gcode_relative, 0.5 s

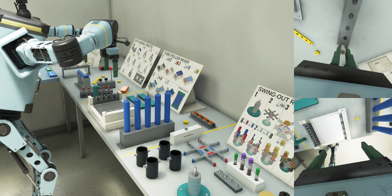R 395 -366 1093, 0 0 -100, 0 -100 0, 110. L 515 544 917, -1 1 -100, 3 100 1, 17. Base. Camera -63 -1651 1508, 42 82 -38, 89 -45 0

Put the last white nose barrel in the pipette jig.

T2 G91 G1 X-0.7 Y-0.7 Z26.0 A0.0 B0.0 C0.0 S0.0
